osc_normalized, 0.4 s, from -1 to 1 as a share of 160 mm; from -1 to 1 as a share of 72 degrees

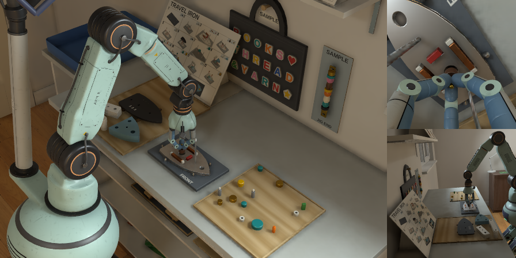R 359 -18 62, -1 3 -100, -34 94 3, 1, tips 0 -9 146, 7 4 146, -7 4 146. Base. Camera -560 -1107 1261, 52 58 -62, 75 -66 0

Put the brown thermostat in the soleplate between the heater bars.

[0.006, -0.002, -0.020, -0.005, -0.005, 0.000, 1.00, 0.000, 0.000, 0.000, 0.000, 0.000, 0.000, 0.000, 0.000, 0.000, 0.000, 0.000, 0.000]
